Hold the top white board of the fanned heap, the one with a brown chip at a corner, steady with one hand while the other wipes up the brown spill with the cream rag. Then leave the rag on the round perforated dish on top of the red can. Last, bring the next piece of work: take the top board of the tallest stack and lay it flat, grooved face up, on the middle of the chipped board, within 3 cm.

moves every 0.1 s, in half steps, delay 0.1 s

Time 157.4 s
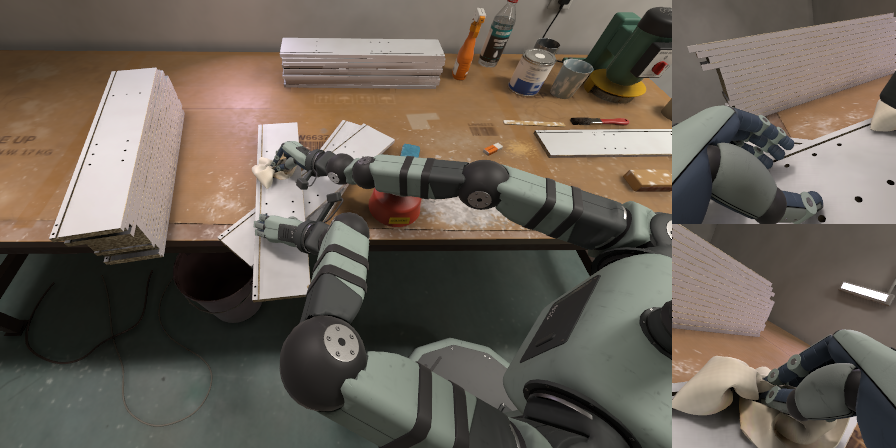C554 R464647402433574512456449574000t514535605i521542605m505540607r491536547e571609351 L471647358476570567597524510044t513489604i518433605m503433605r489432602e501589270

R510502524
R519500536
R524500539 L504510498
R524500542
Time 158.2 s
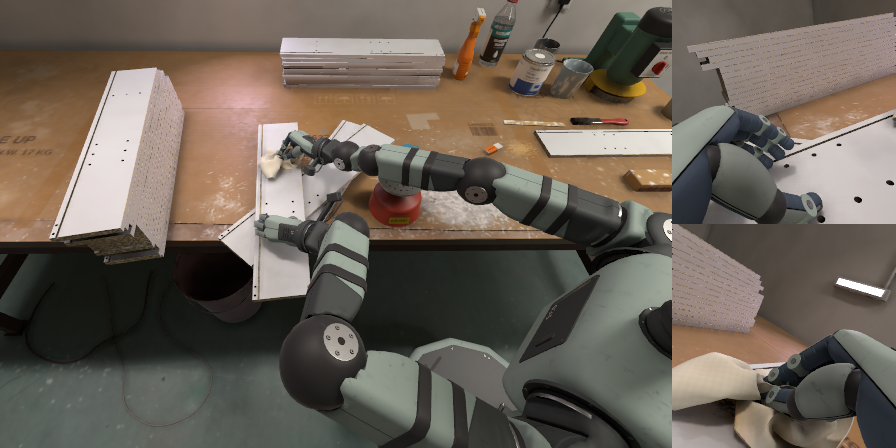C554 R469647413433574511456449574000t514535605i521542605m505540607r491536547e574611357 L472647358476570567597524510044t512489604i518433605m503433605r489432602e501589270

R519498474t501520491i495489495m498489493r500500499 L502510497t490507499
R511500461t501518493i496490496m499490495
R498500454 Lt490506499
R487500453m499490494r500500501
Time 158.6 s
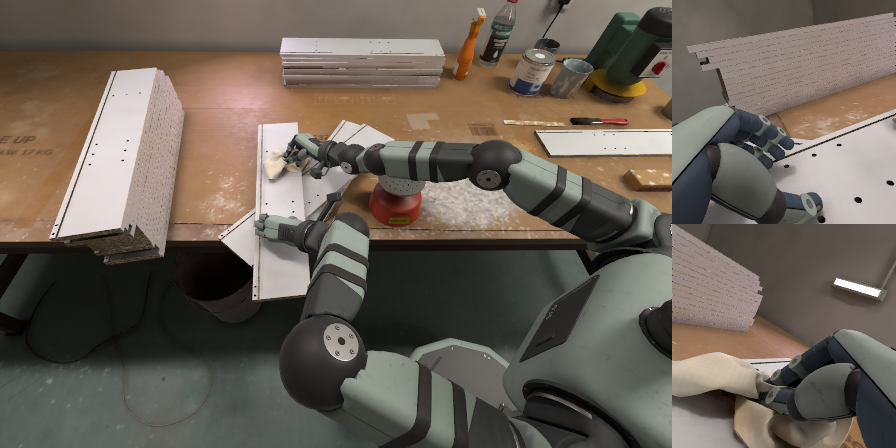C554 R472647409433574511456449574000t514534605i518544606m505540607r491536546e575599356 L471646358476570567597524510044t512489604i518433605m503433605r489432602e501589270

R476500461
R468500469t502522491i496489495m500489493 Lt491506499
R466500486t502525489i495487495m500488493
R470500498t503528486i494486493m499487491
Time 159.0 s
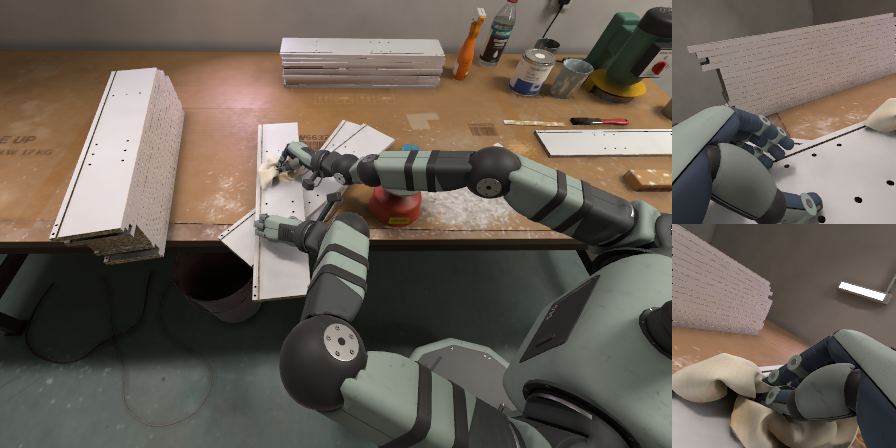C554 R467647401433574511456449574000t513534605i521542605m504540606r491536547e572601351 L472646358476570567597524510044t512489604i518433605m504433605r489432602e501589270

R486500509t501521491i495489495m498489493r500500499
R504498518t500520492m498490494 Lt491506499
R517498532t500518493i496489496
R523500536 Lt492505499
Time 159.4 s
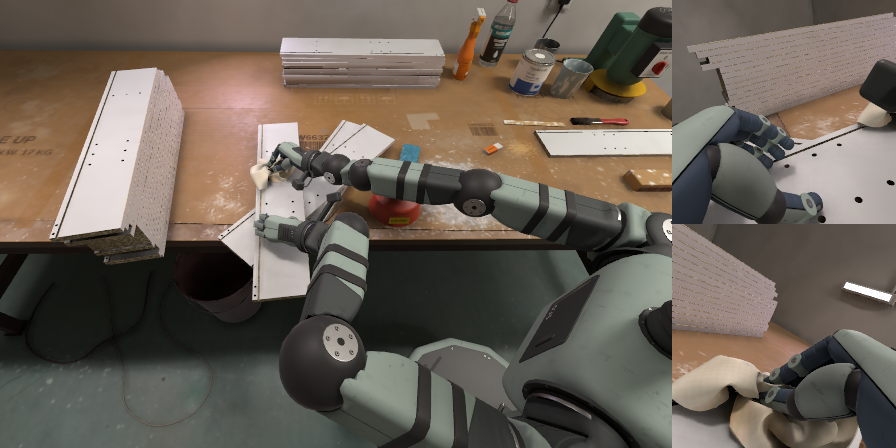C554 R463647402434574511456449574000t514534605i518544606m506540606r491536546e571612351 L471646358476570567597524510044t512489604i518433605m503433605r489432602e501589270

R529500518r500500501
R535498496
R525498489 Lt492505500
R512500494i495491496
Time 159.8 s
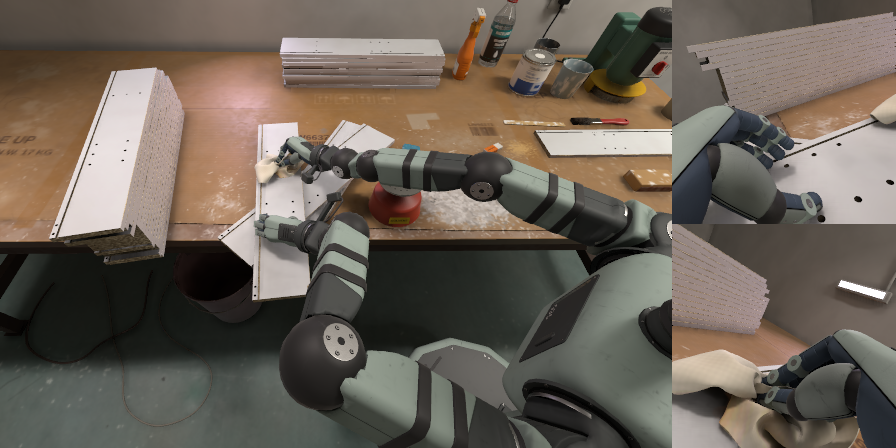C554 R468647406433574511456449574000t514534606i522541605m505540606r491536547e573603354 L472647358476570567597524510044t512489604i518433605m504433605r489432602e501589270

hold
hold
Ri496490496
L501512498t492506499
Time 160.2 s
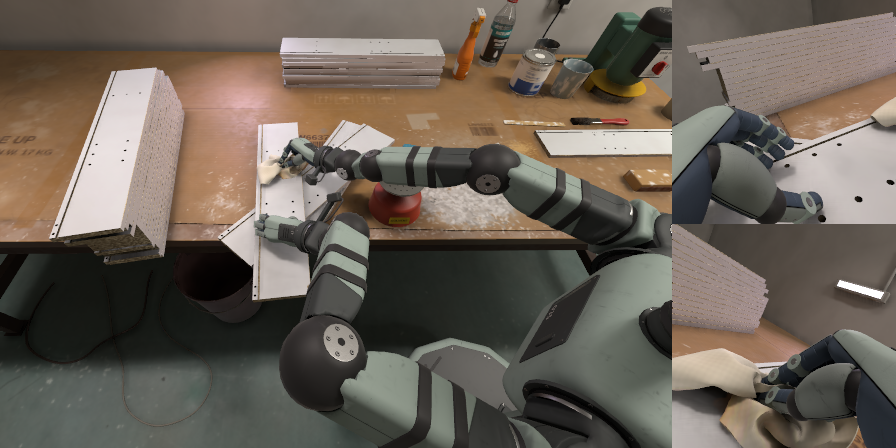C554 R470647405433574511456449574000t514534605i521542606m505540606r491536547e574601354 L472646358476570567597524510043t512489605i518433605m503433605r489432602e501589270

R505500486 Lt493506499
R510500465 L501510498
R509500453501498498500
R507500453
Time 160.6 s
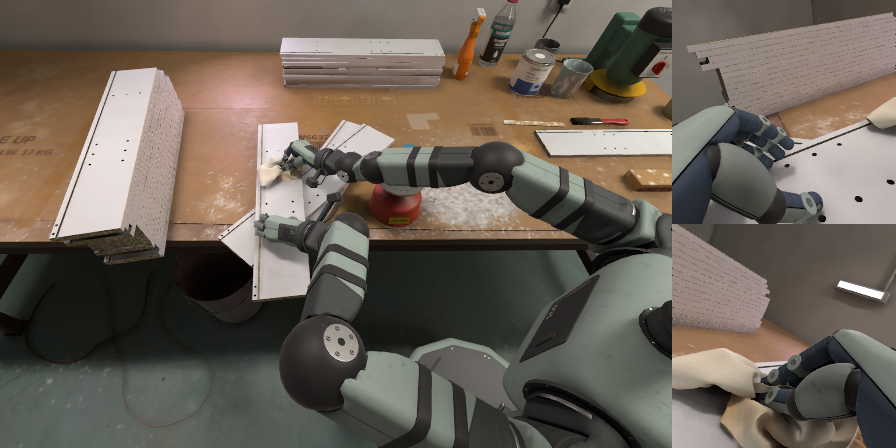C554 R470647402433574511456449574000t514534605i522542605m505540606r491536547e574597353 L472647358476570567597524510044t512489604i518433605m504433605r489432602e501589270

R495500462
R482500470
R468500479
R461500486
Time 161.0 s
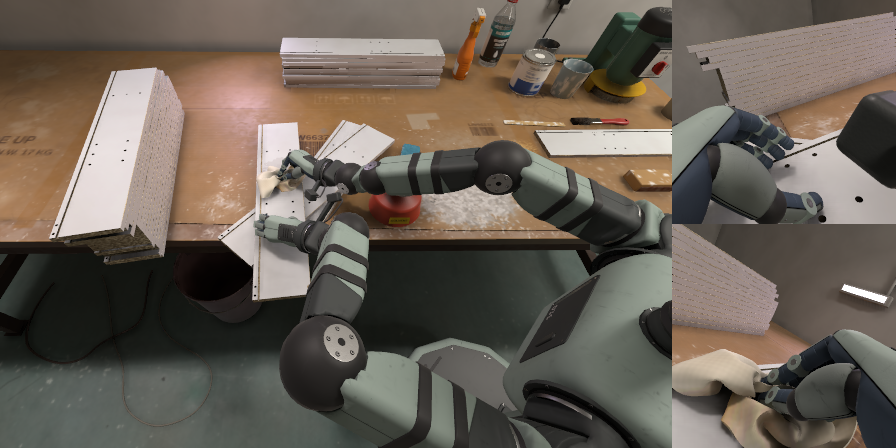C554 R469647394434574511455449573000t514534605i522542605m505540606r491536547e573595348 L471647358476570567597524510044t512489604i518433605m503433605r489432602e501589270

R469500502 Lt493505500
R486500517
R501500533
R512500545
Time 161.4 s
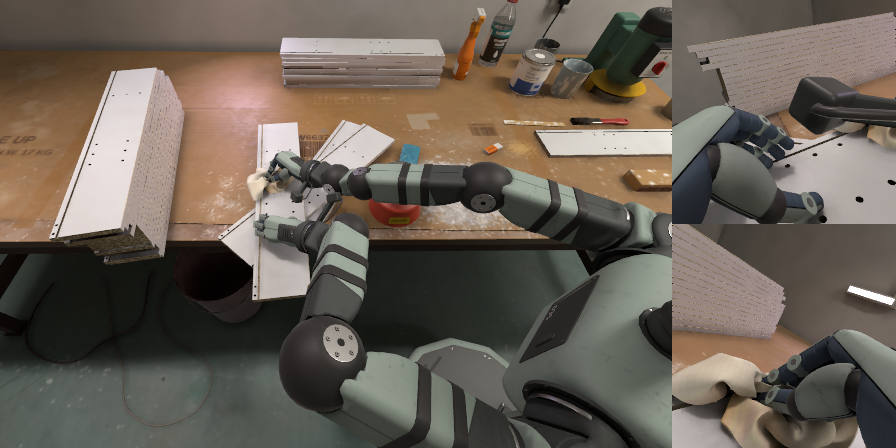C554 R462647393434574511455449573000t514534605i522542605m505540606r491536547e570606347 L471647358476570567597524510044t513489604i518433605m503433605r489432602e501589270

R517500549
R517500549
R518500547 Lt493505499
R519500546
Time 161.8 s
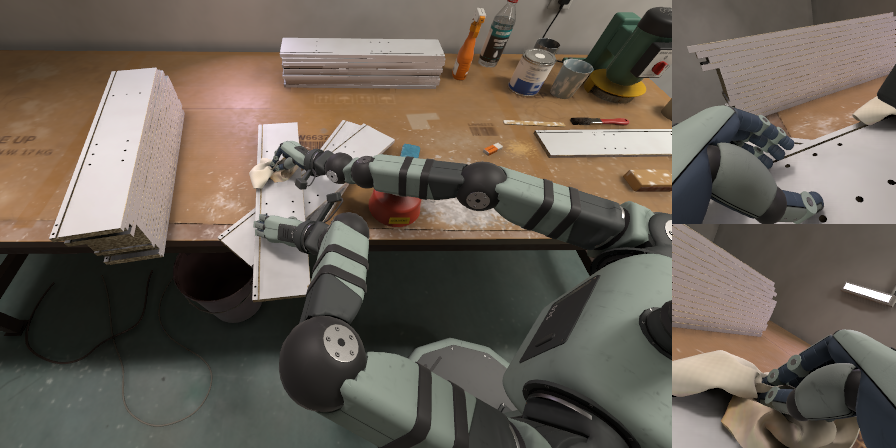C554 R464647404434574511455449573000t514534605i522542605m505540606r491536547e571610352 L471647358476570567597524510044t513489605i518433605m503433605r489432602e501589270

R519500538
R521500530
R515500503
R507500476
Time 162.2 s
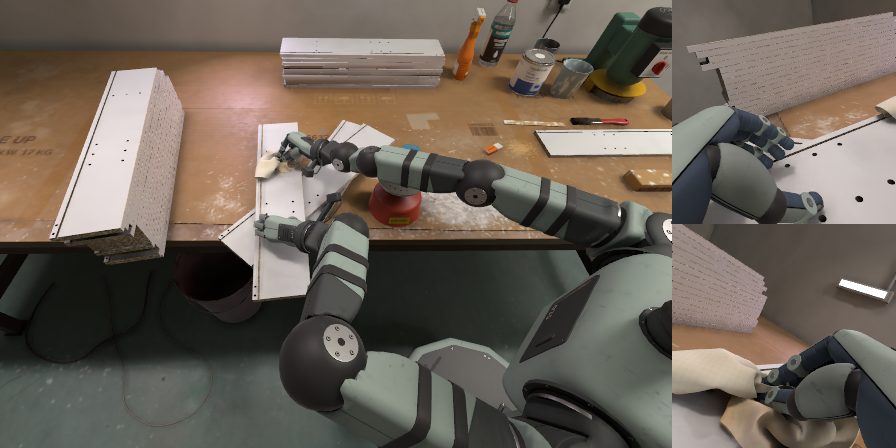C554 R467647411434574511455449573000t514534605i522542605m505540606r491536547e574612357 L471647358476570567597524510044t513489604i518433605m503433605r489432602e501589270

R500500456
R496500450 L501510498
R496500450
R495500452
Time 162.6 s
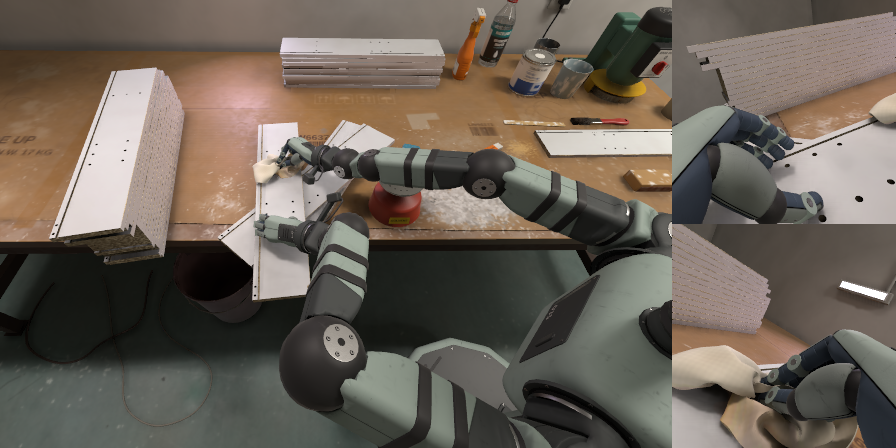C554 R468647406434574511455449573000t514534605i522542605m505540606r491536547e573603354 L471647358476570567597524510044t513489604i518433605m504433605r489432602e501589270

R494500471
R493500493
R494500518 Lt493504499
R493500537 L503510500
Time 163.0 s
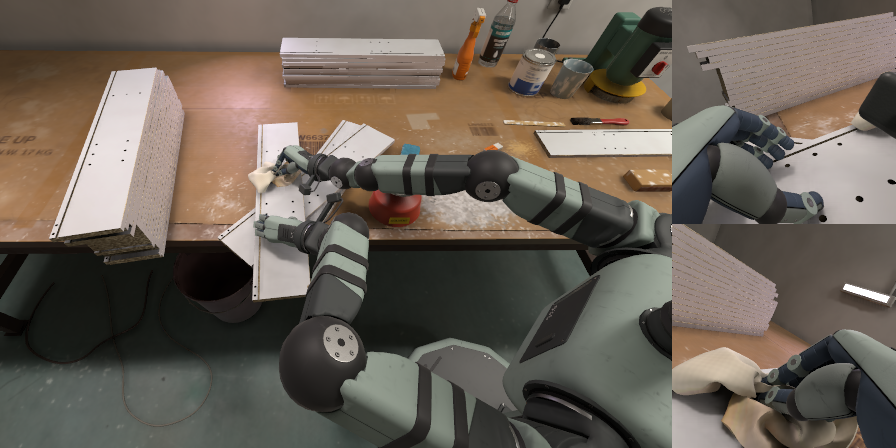C554 R466647399434574511455449573000t514534605i522542605m505540606r491536547e572602351 L471647358476570567597524510044t513489604i518433605m504433605r489432602e501589270

R496500534
R501500513t500519492 Lt494504500
hold
hold
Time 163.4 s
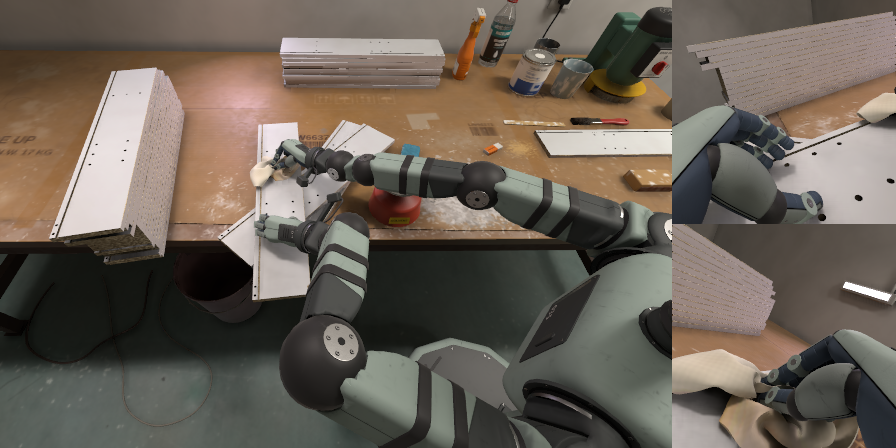C554 R465647404434574511455449573000t514534605i522542605m505540606r491536547e572610353 L472647358476570567597524510044t513489604i518433605m504433605r489432602e501589270

R508468499 L501510498
R515436496t500519493
R525416493t501520492
R531414491t500519493
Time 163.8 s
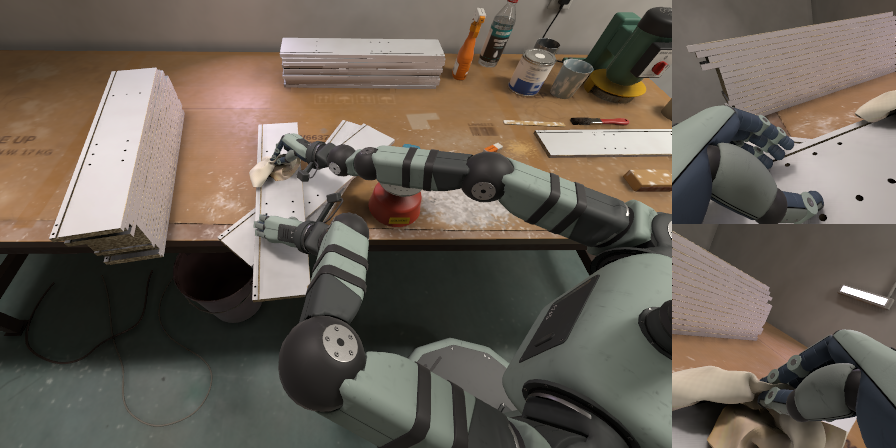C554 R466640404434574511455449573000t514534605i522541605m505540606r491536547e573602353 L472647358476570567597524510044t513489604i518433605m504433605r489432602e501589270

R541408490497502498500 Lt493504500
R551406487492506497500
R557410486492508497500t500520492
R559416486492508497500t501524490i495488495m498488493
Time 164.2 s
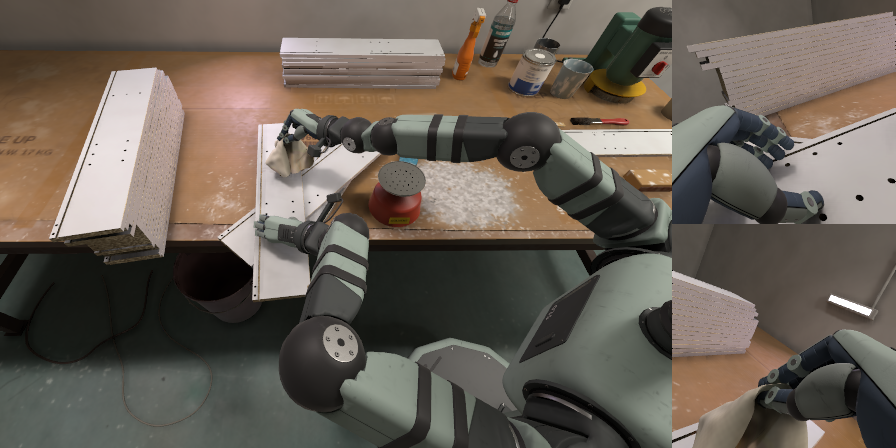C554 R474621401434575511456451575000t514534606i522541605m505540606r491536547e580580351 L472647358476570567597524510044t513489604i518433605m503433605r489432602e501589270

R566428483492508497500t501522490i495489495m499489493
R574442482492506497500t501523490i495488495m498488493
R580458481492506497500t502526488i496485494m498487492
R588472480492508497500t502530486i495484493m498486491
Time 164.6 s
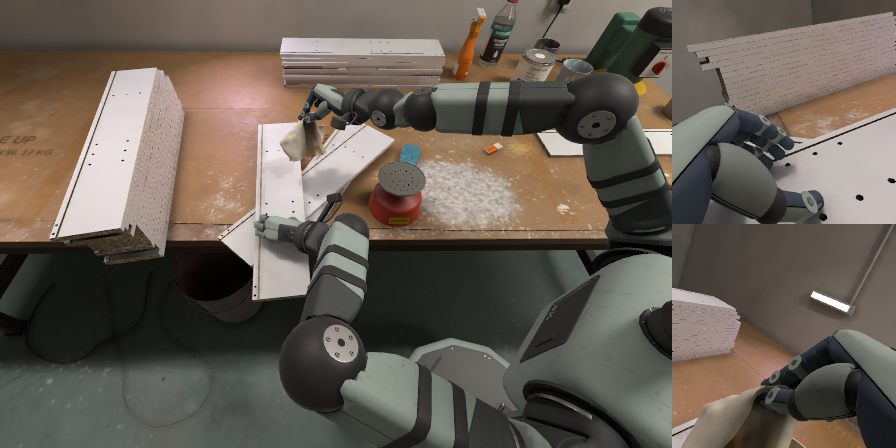C554 R488605398436576510460456580000t514534605i520542605m505540606r491536547e592562346 L472647358476570567597524510043t513489604i518433605m503433605r489432602e501589270

R592484478492508497500t502532483m497484489
R596490476492508497500t503535480i493483491m497483488
R599492475491508496500
R597492474491506496500i493482491
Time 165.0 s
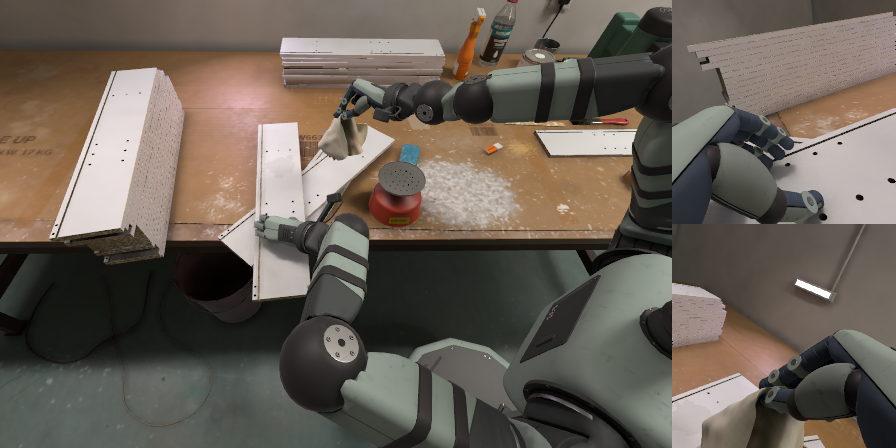C554 R508601393438578510464461585000t514534605i521542605m506540606r491536547e608550341 L472647358476570567597524510043t513488604i518433605m504433605r489432602e501589270

R596494476492506497500
R592496478492508497500e592484516
R594494476492508497500e609504571 Lt493505500
R592494478492506497500e606522593
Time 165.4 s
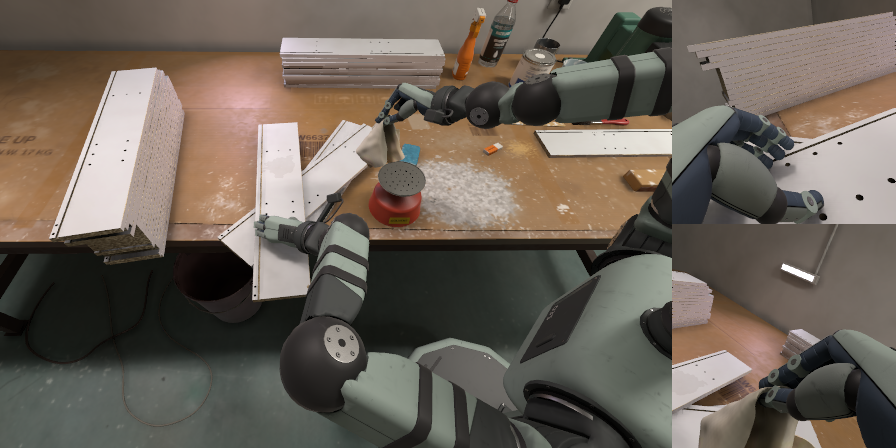C554 R527600388440579508467466588000t514534605i521542605m506540606r491536547e627543339 L472647358476570567597524510043t513488604i518433605m503433605r489432602e501589270

R564494487494504498500e568522563 Lt492505500
Re520510524
R500500497t502532483i493483492m497484490
Rt501525488i495487494m498488492r500500499
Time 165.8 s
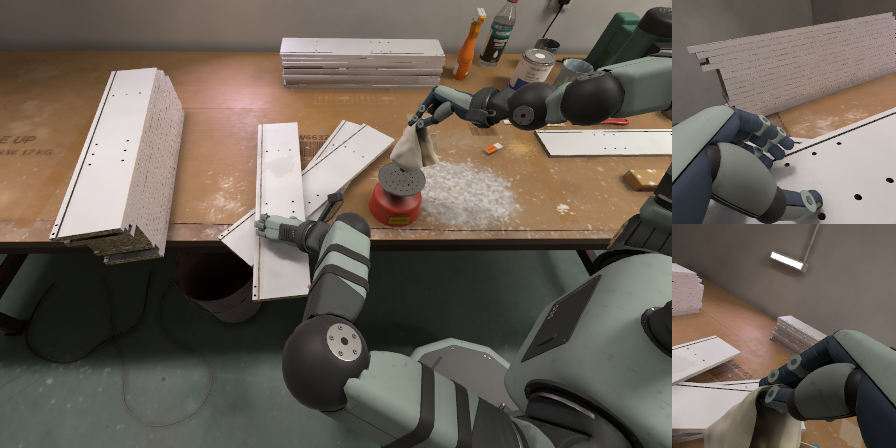C554 R543599384441580507470471591000t514534605i521542605m506540606r491536547e643547352 L472647358476570567597524510043t513488605i518433605m503433605r489432602e501589270

Rt500518493i496490496m498491495 L501512498t493506499
Lt493506499
hold
hold
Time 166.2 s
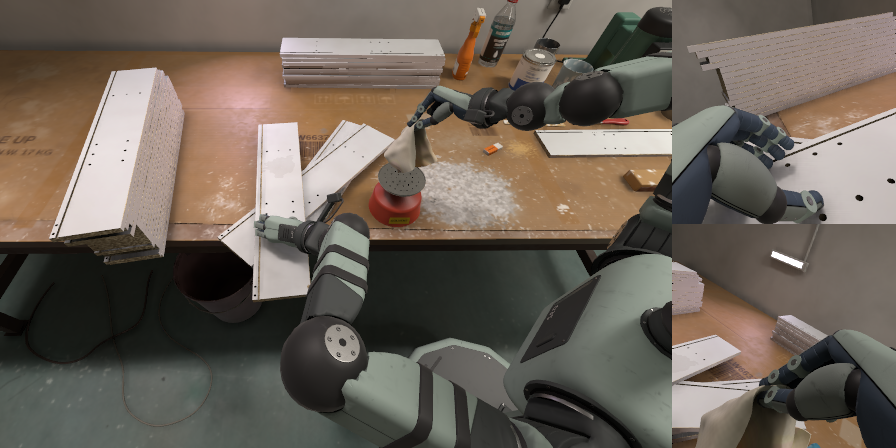C554 R542599384441581507470471591000t515534606i521542605m507540607r491536546e643547352 L472647358476570567597524510043t513488605i518433605m503433605r489432602e501589270

hold
Rr500500501
hold
hold
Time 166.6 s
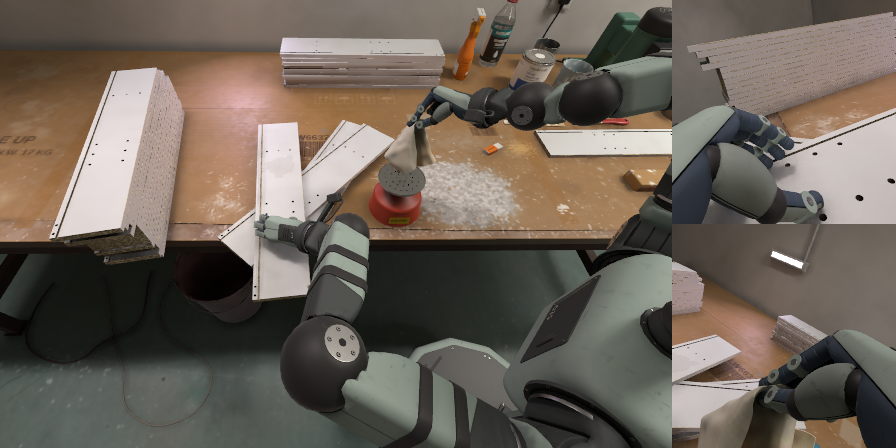C554 R542599383441581507470471591000t515534606i521542605m507540607r491536546e643547352 L472647358476570567597524510043t513489604i518433605m504433605r489432602e501589270

R498532496e484512526 Lt493507499
R497566493e471524551
R498576496e466532557
R499570494e464532553
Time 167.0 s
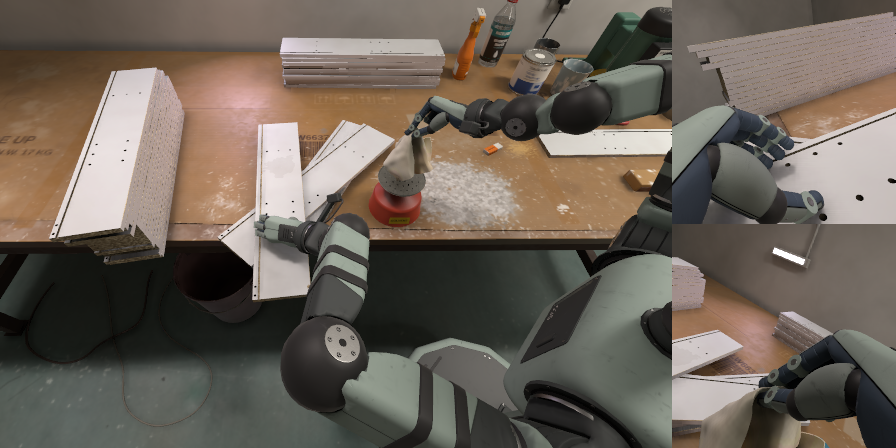C554 R542606383441581507470471591000t515534606i521542605m507540607r491536547e640549357 L472647358476570567597524510044t513489604i518433605m503433605r489432602e501589270

R499560494e466526537 Lt493506500
R500556497
R500552497
R500544500 L501506498
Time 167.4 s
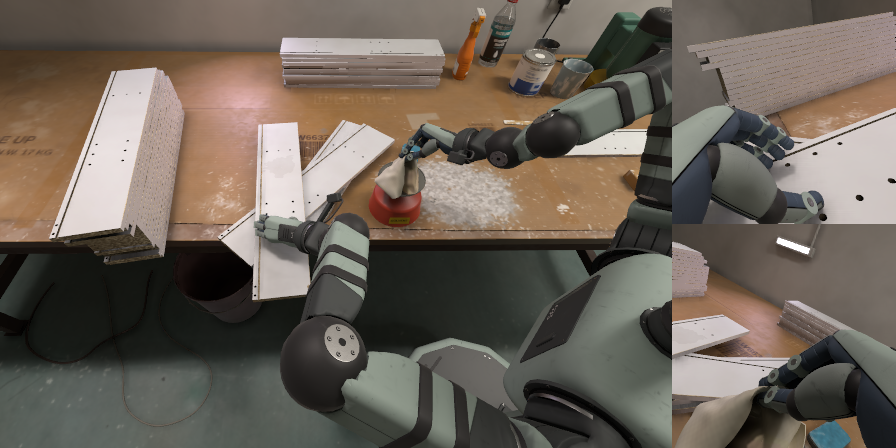C554 R542620382441581507470471591000t515533606i521542605m507540607r491536547e633554365 L472647358476570567597524510044t513489604i518433605m503433605r489432602e501589270

R500526500t499508497i499499500m499501498r500499502 L501482498
R501506498t498488500i500517502m500519501r500499504 L500456497498500503500t496502500i500502500m500502500r500502500
R502494497t497473499i500526501m500532500r500497506 L488442486493504517500t502496500i500505500m500505500r500505500
Rt498472499i499525499m499525499r500498506 L472444470487510532500t504492500i500505500m500505500
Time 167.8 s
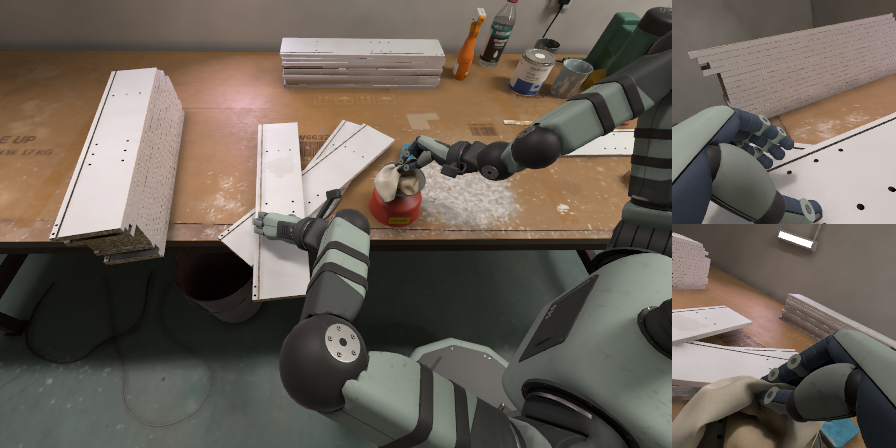C554 R541626382441581507470471591000t514533605i521545607m506545606r491535549e629556366 L471643358476571566597524509048t508493604i518433606m504433605r489432602e502587269

R501494498t499482499i499517497m499516498 L452460453484510540500t503495500i500504500m500504500r500504500
R501496498i499509498 L433472442484510540500t502495500
R501496498 L425476436484512540500t501500500
R501494498r500500501 L425476434484512540500t501493499i500504499m500502499
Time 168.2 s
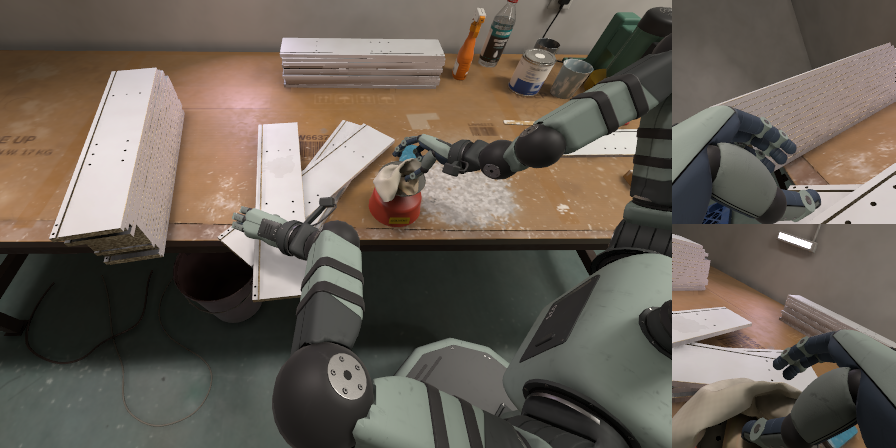C554 R542625382441581507470471591052t512507605i521571606m506572606r492533555e630555366 L461634349461570561587550498035t512486604i518438606m504438605r489438602e501582258

L427476433484510540500t500499500i500501500m500501500
R503496500 L426476435484510540500t500498500i500501500e508482461
R503496500 L423476435484512540500i500498500m500499500e506488477
L423476435486512539500
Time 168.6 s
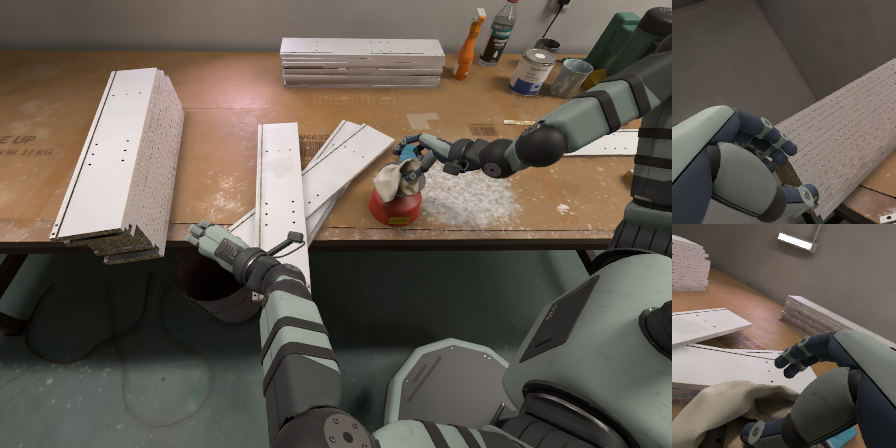C554 R542624382441581507470471591054t512506605i520572605m506573606r492533556e630555366 L443628335446563556567572484031t513483604i518440605m504439605r489438602e502577246

R500496500 L424474438485512541500
R503492500 L425476444485510538500
R511480498 L431482465491508523500
R520468497 L436486486499504509500
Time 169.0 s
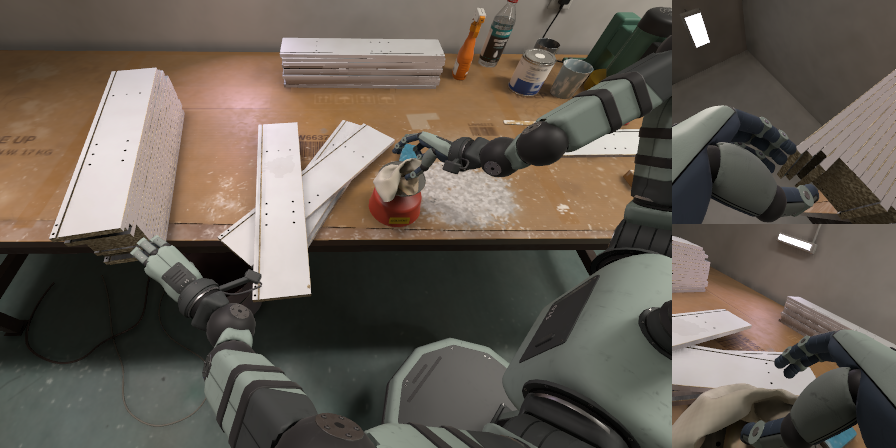C554 R541623382441581507470471591054t512506605i520572605m506573606r491533556e631555366 L425623322434552554542586469031t513483604i518439605m504439605r489438602e502577246

R524456497 L441492507500500503500
R521450498e539502504 L446496520
R516440499e536512516 L468496517
R512434501e531518522 L491498506
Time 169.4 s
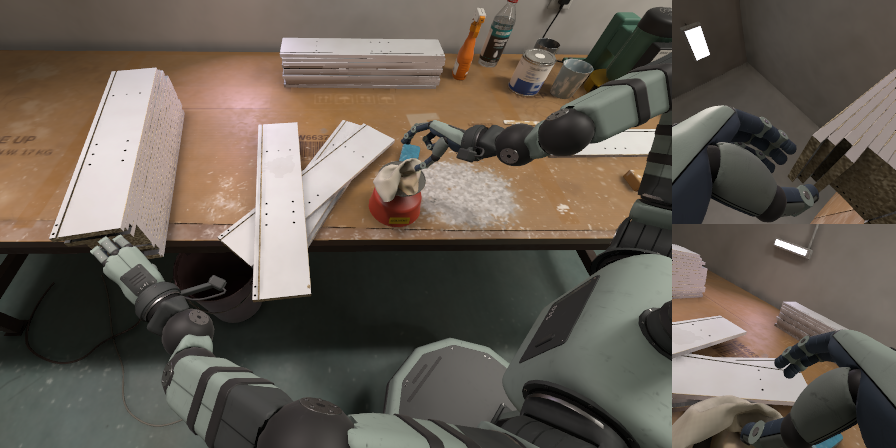C554 R545614381441581507470471591054t512506605i520572605m506573606r491533556e639554365 L412621322433550555538587468032t513483604i518439605m504439605r489438602e499585250

R515432506e529522525 L503496500
R523440516e530522524
R538462537e542536535
R552480555e554550541
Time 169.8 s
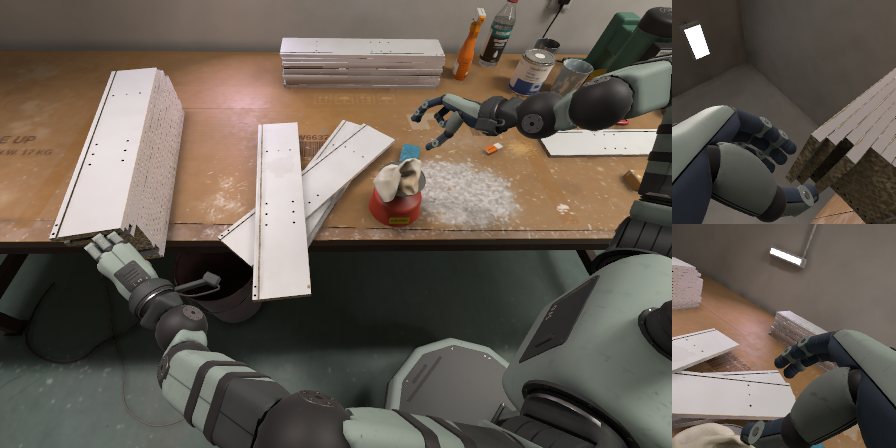C554 R547602382441581507470471591054t512506605i520572605m506573606r491533556e647558370 L410621323433550555538587468032t513483604i518439605m504439605r489438602e498585251

R560490568e562554537
R558494564e559550528
R538496537e534532514
R512498511
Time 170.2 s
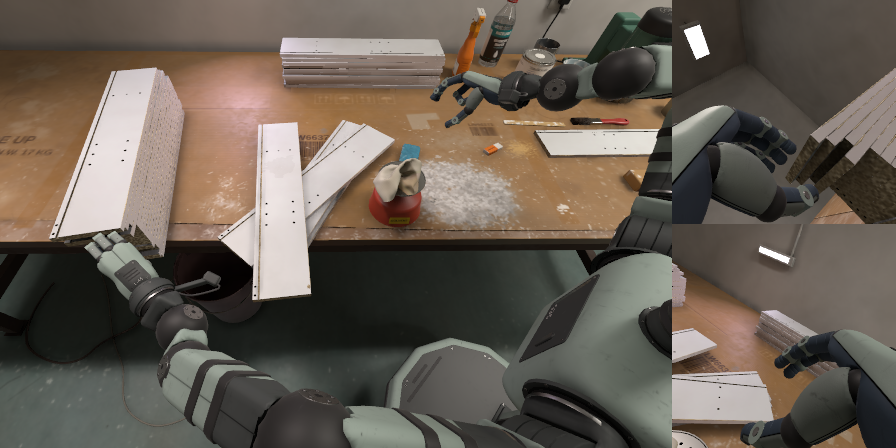C554 R560598396441581506470471591054t512506605i520572605m506573606r491533556e660569377 L410621323433550555538587468032t513483604i518439605m504439605r489438602e498585251

L500500497
hold
hold
hold
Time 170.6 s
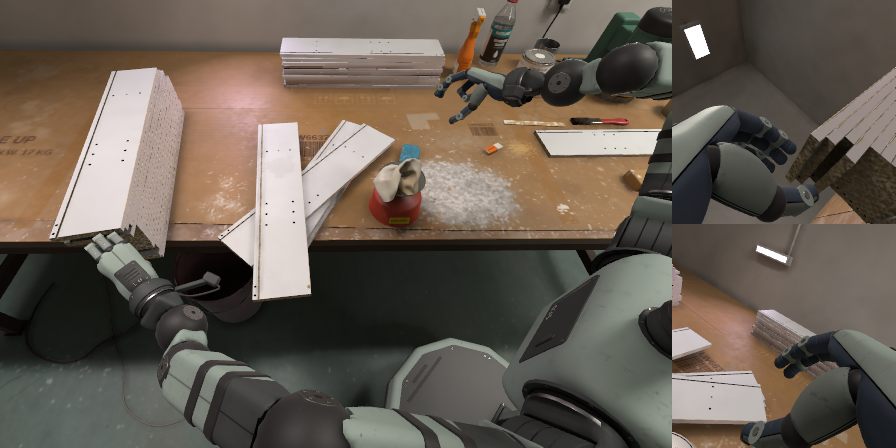C554 R561598398441581506470471591054t512506605i520572605m506573606r491533556e661570378 L410621323433550555538587468032t513483604i518439605m504439605r489438602e498585251

R504498498 L503496500
R504498498 L503496500
hold
hold
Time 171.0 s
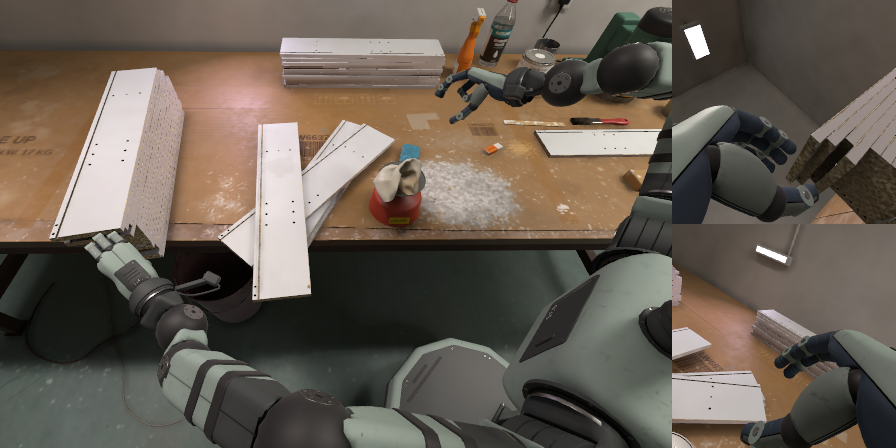C554 R561598398441581507470471591054t512506605i520572605m506573606r491533556e662570378 L410621323433550555538587468032t513483604i518439605m504439605r489438602e498585251

hold
L493494517
L484490536502502501500
L482490542503504500500
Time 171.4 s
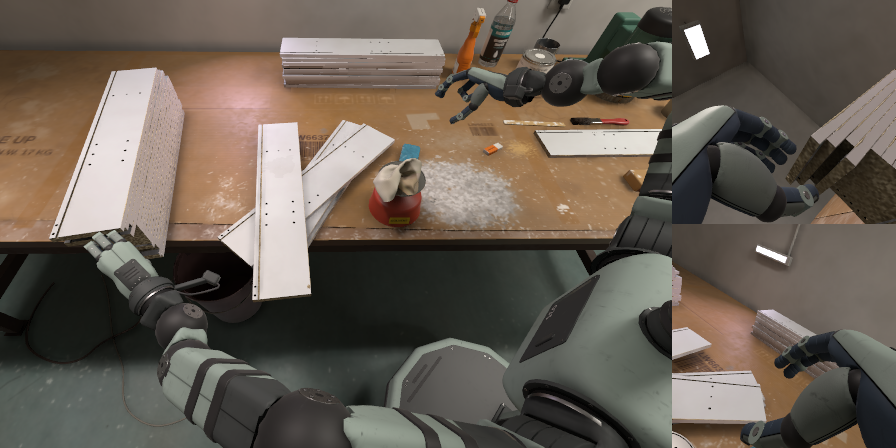C554 R561598398441581507470471591054t512506605i520572605m506573606r491533556e662570378 L409621324432549555538587468032t513483604i518439605m504439605r489438602e498586252

L484492536
L487492528
L490494520
L496498509
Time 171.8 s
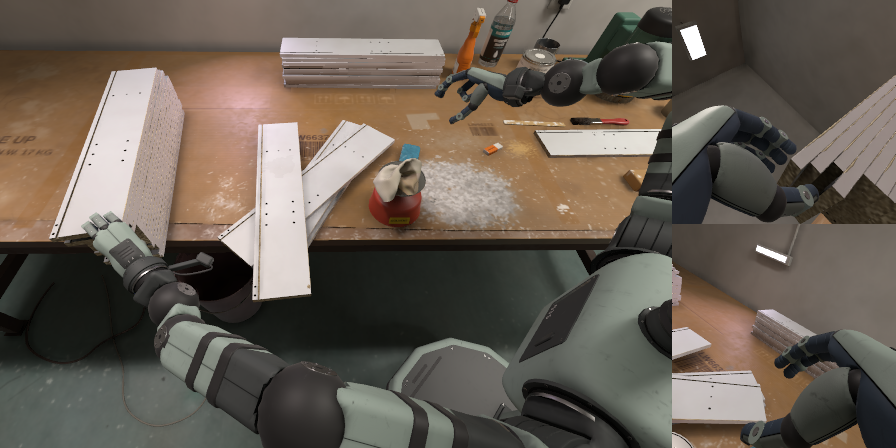C554 R561598398441581506470471591054t512506605i520572605m506573606r491533556e662570378 L406619333434549557538587468032t513483604i518439605m504439605r489438602e497591258

hold
hold
Lt500499500i500501500m500501500r500501500
Lt500495500i500504500m500504500r500505500
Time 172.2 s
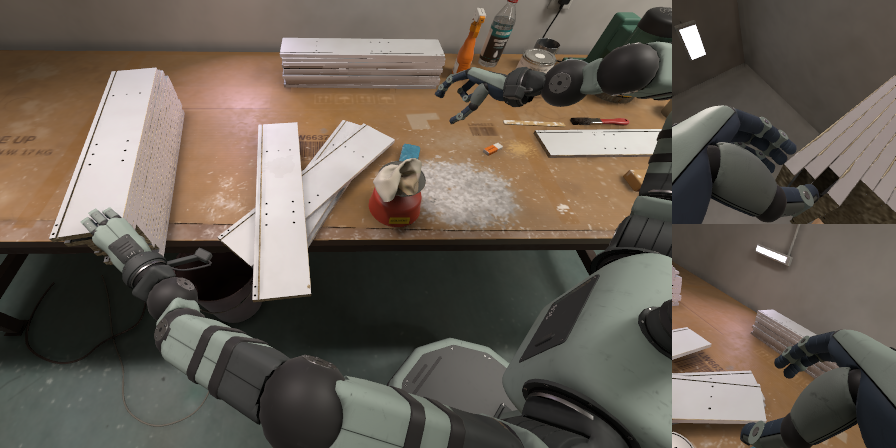C554 R561598398441581506470471591054t512506605i520572605m506573606r491533556e662570378 L405620334434549556538587469032t513483604i518439605m504439605r489438602e497592260

hold
Li500504500m500504500r500505500
Lt500497500i500504500m500504500r500505500
Lt500497500i500504500m500504500r500505500
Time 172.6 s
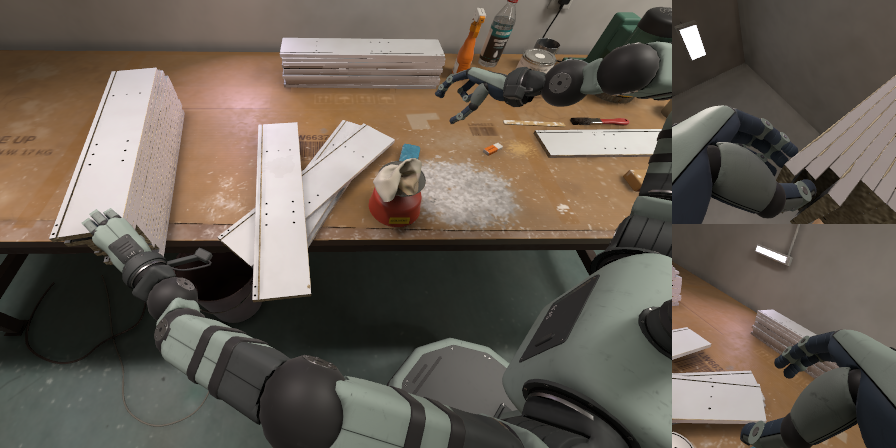C554 R561598398441581506470471591054t512506605i520572605m506573606r491533556e662570378 L405619334434549556538587469023t513478604i518443605m504443605r489443602e497592260

Lt500496500i500504500m500504500r500505500
Lt500496500i500504500m500504500r500505500
Lt500496500i500499500m500502500r500505500
Lt500496500m500499500r501500500
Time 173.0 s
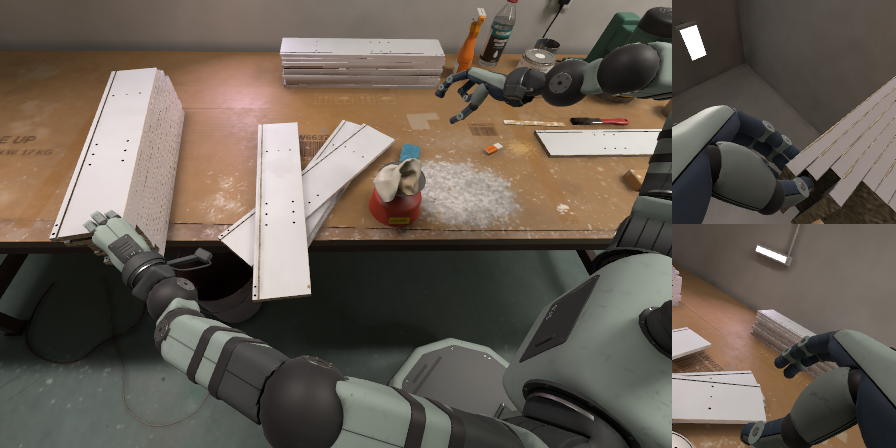C554 R561598398441581506470471591054t512506605i520572605m506573606r491533556e662570378 L405619334434549556538587469016t512475604i518447605m504447605r489449602e497592260

Lt501495499i500504499m500501500r501501500
Lt502484494i500511497m500506498r501503499
Lt503474488i499517494m500510496r500505498
Lt504470485i499517493m500510495r500506498
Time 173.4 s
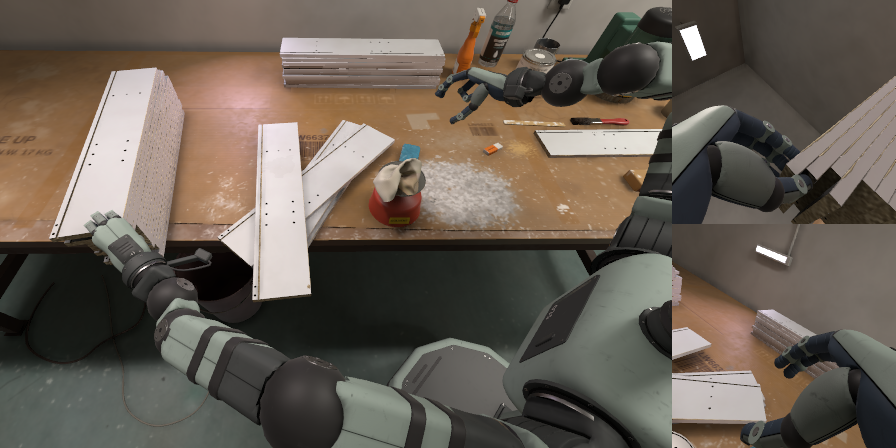C554 R561598398441581506470471591054t512506605i520572605m506573606r491533556e662570378 L405619334434549556538587469014t512473604i518448605m504447605r490449603e497592260

Lm500509496r500505498
hold
Lt505471486i499517493m501510496
hold
